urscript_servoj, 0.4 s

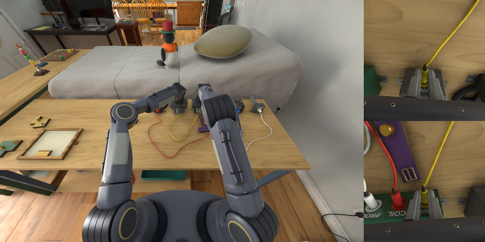R joints -29 63 -42 60 18 51 -1, 673 -119 45, 28 0 -96, 1 100 0, 11. L joints -2 71 44 53 -72 71 45, 672 21 45, 29 0 -96, 0 100 0, 10. Torso joints 354. Base. Head 0 49. Camera 47 0 646, 66 0 -75, 0 -100 0
servoj([-0.5135, 1.1068, -0.7321, 1.0511, 0.3208, 0.8954, -0.0117]) # right
rq_move(230) # right
servoj([-0.0377, 1.2319, 0.7734, 0.9250, -1.2561, 1.2421, 0.7808]) # left
rq_move(231) # left
set_torso([0.354])
set_base([0.000, 0.000, 0.0000])
set_head([0.0009, 0.8509])

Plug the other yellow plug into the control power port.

servoj([-0.5097, 1.1114, -0.7313, 1.0420, 0.3230, 0.8765, -0.0116]) # right
rq_move(255) # right
servoj([-0.0362, 1.2286, 0.7670, 0.9333, -1.2738, 1.2132, 0.7924]) # left
rq_move(255) # left
set_base([0.000, 0.000, 0.0001])
